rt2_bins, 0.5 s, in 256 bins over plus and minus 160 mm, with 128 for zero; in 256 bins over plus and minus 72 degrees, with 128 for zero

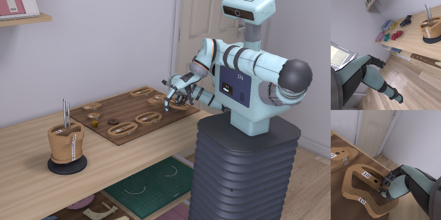R 2 -512 820, 7 -25 -97, -97 -25 0, 15, tips 13 28 103, 17 53 104, 4 57 105. L 431 119 1155, 0 0 -100, -100 0 0, 81, tips 13 10 103, 18 -89 104, 3 -90 105. Base. Camera 1075 1058 1668, -48 -77 -42, -86 51 6

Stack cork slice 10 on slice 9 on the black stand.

0 198 131 167 128 128 147 255 128 130 127 128 127 128 128 125 127 129 128 128 128 128 128 0 128 128 128 128 128 128 128 128 128 128 128 128
